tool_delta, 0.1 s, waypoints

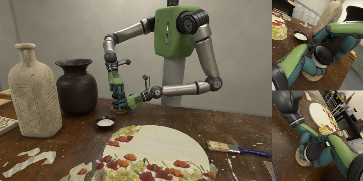R -95 363 895, -4 100 4, 40 5 -92, 66, tips 15 0 125, 23 81 126, 5 80 125, -10 43 56, -22 42 51. L -95 405 903, -80 39 46, 49 -1 87, 63, tips 15 -7 125, 24 -85 125, 7 -86 125, -10 -42 56, -22 -42 51. Camera 452, 0 35 94, 100 -1 0

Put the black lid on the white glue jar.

R500500506500500500485t502530499i499483497m500486497r500499500l500500500 L500500500500500499485t502467495i499517498m500517497r500500500l501501501
